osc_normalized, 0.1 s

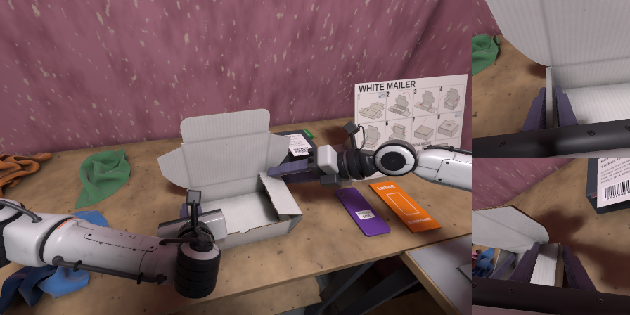R 524 -168 79, 47 65 -60, 10 -71 -70, 48. L 486 80 25, 82 18 -55, 20 -98 -2, 18. Base. Head -6 40. Camera 153 -9 473, 76 -8 -65, -11 -99 0

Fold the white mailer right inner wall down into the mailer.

[-0.011, 0.054, 0.003, -0.095, -0.039, -0.024, 0.26, 0.000, 0.000, 0.000, 0.000, 0.000, 0.000, 0.71, 0.000, 0.000, 0.000, 0.000, 0.000]
